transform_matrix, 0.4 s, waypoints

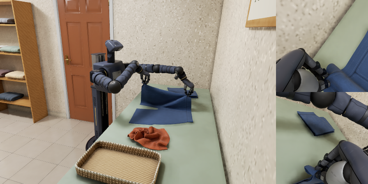R 386 63 221, -4 16 -99, 47 87 12, 0, tips 13 39 124, 21 50 125, 3 49 125, -13 47 122, -27 48 110. L 761 169 149, -4 12 -99, -100 1 4, 2, tips 16 -34 125, 22 -51 126, 4 -52 126, -12 -47 122, -28 -49 110. Base. Camera 1200 -1357 691, -50 80 -33, 85 53 2
right matrix: -0.882 0.470 -0.042 0.386 0.459 0.875 0.158 0.063 0.111 0.120 -0.987 0.221; gripper: 0.000; thumb: 0.013 0.039 0.124; index: 0.021 0.050 0.125; middle: 0.003 0.049 0.125; ring: -0.013 0.047 0.122; little: -0.027 0.048 0.110
left matrix: -0.016 -0.999 -0.041 0.761 -0.992 0.011 0.123 0.169 -0.122 0.043 -0.992 0.149; gripper: 0.002; thumb: 0.016 -0.034 0.125; index: 0.022 -0.051 0.126; middle: 0.004 -0.052 0.126; ring: -0.012 -0.047 0.122; little: -0.028 -0.049 0.110
base: 0.000 0.000 0.000

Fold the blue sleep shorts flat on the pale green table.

right matrix: -0.879 0.475 -0.042 0.391 0.463 0.871 0.164 0.049 0.114 0.125 -0.986 0.230; thumb: 0.019 0.070 0.109; index: 0.019 0.031 0.116; middle: 0.004 0.041 0.121; ring: -0.012 0.047 0.122
left matrix: -0.019 -0.999 -0.035 0.765 -0.991 0.014 0.134 0.161 -0.133 0.037 -0.990 0.156; gripper: 0.000; thumb: 0.019 -0.070 0.109; index: 0.019 -0.031 0.117; middle: 0.005 -0.041 0.120; little: -0.028 -0.050 0.110
